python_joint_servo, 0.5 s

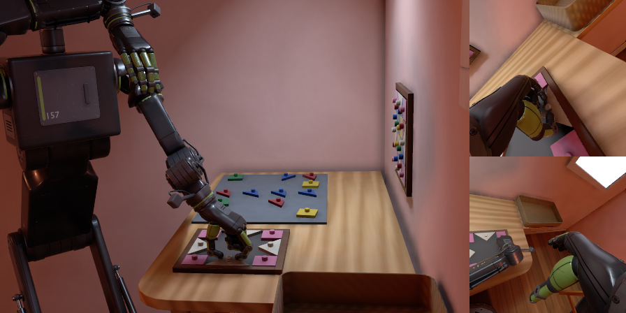R joints 118 6 -81 97 -99 99 -90, 420 75 1197, 0 0 -100, 100 0 0, 96, tips 15 -12 123, 21 106 124, 4 106 125, -13 107 122, -28 104 102. L joints 33 10 -33 80 -9 -90 66, 567 182 796, -1 1 -100, -77 -64 1, 15, tips 17 -26 107, 17 -68 108, 6 -44 72, -10 -41 63, -22 -39 56. Torso joints 440. Base. Camera 1556 -438 1311, -81 54 -23, 56 83 -6
right.servo_j([2.053, 0.098, -1.421, 1.687, -1.720, 1.721, -1.576])
right.gripper.move(0.096)
right.move_thumb(0.015, -0.012, 0.123)
right.move_index(0.021, 0.106, 0.124)
right.move_middle(0.004, 0.106, 0.125)
right.move_ring(-0.013, 0.107, 0.122)
right.move_little(-0.028, 0.104, 0.102)
left.servo_j([0.574, 0.182, -0.576, 1.403, -0.154, -1.567, 1.154])
left.gripper.move(0.015)
left.move_thumb(0.017, -0.026, 0.107)
left.move_index(0.017, -0.068, 0.108)
left.move_middle(0.006, -0.044, 0.072)
left.move_ring(-0.010, -0.041, 0.063)
left.move_little(-0.022, -0.039, 0.056)
torso.move(0.440)
base.move(0.000, 0.000, 0.000)

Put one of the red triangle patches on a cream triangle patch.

left.servo_j([0.501, 0.283, -0.493, 1.620, -0.129, -1.702, 1.134])
left.gripper.move(0.014)
left.move_middle(0.006, -0.044, 0.073)
left.move_ring(-0.010, -0.040, 0.066)
left.move_little(-0.021, -0.039, 0.059)
